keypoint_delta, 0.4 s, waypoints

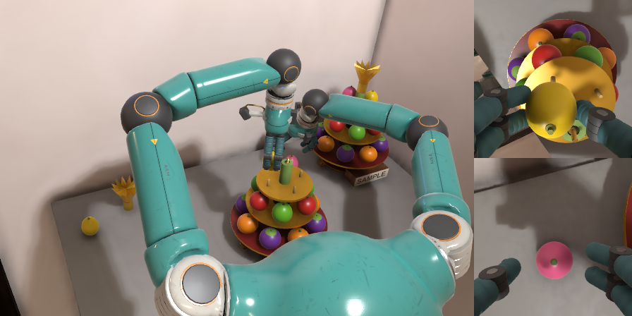R 224 880 1204, -10 92 38, 97 0 24, 55, tips 0 -37 146, 12 36 147, -12 36 147. L 120 688 897, 0 100 0, 11 0 99, 35, tips 0 26 145, 12 -26 146, -12 -26 146. Base. Camera 967, 3 61 79, 100 -6 0

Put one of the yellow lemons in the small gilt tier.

R500500500496500499504500501t500500500i500500500m500500500 L500542500499500486502500515t500490497i500508498m500508498
